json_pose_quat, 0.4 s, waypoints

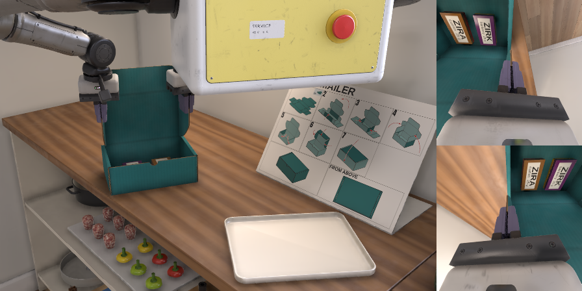R 506 48 988, 10 1 -100, -23 97 -1, 2. L 488 272 989, 10 1 -100, 7 100 1, 2. Base. Camera -707 275 1402, 89 -23 -39, -25 -97 0
{"right": {"position": [0.506, 0.048, 0.988], "rotation": [0.050, -0.118, 0.992, -0.001], "gripper": 0.002}, "left": {"position": [0.488, 0.272, 0.989], "rotation": [0.049, 0.037, 0.998, 0.005], "gripper": 0.002}, "base": [0.000, 0.000, 0.000]}

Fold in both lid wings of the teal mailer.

{"right": {"position": [0.479, 0.060, 0.969], "rotation": [0.167, 0.015, 0.986, 0.016], "gripper": 0.001}, "left": {"position": [0.463, 0.257, 0.970], "rotation": [0.171, -0.093, 0.981, -0.003], "gripper": 0.000}}
